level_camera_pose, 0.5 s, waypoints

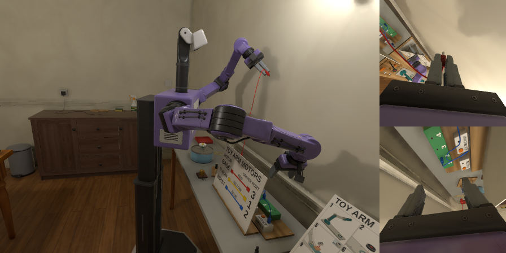R 419 419 779, -2 84 54, -100 0 -5, 75. L 408 2 1125, 61 64 -47, 67 -73 -12, 11. Base. Camera 1442, 2 28 96, 100 -6 0
R605605445498584554400500495075 L602500531561564453567427488011 B500500500

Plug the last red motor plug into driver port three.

R605605445497584554400500495075 L609502495562564455574433508000
